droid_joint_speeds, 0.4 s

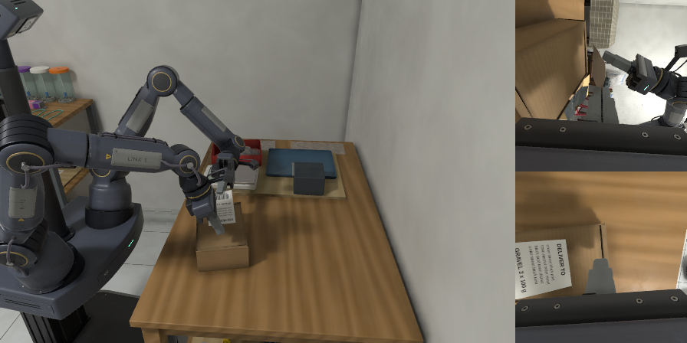R joints -18 31 13 92 -35 52 26, 520 -28 134, 32 12 -94, 34 -94 0, 0. L joints 4 32 -17 101 66 83 -46, 474 123 153, 10 -97 -21, 2 -21 98, 0. Torso joints 368. Base. Camera 791 -772 741, -19 85 -48, 98 22 0

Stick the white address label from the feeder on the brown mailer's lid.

[0.00, 0.00, 0.00, 0.00, 0.00, 0.00, 0.00, 1.00, -0.01, 0.00, 0.00, 0.00, -0.01, -0.01, 0.01, 1.00, 0.000, 0.000, 0.000, 0.000]
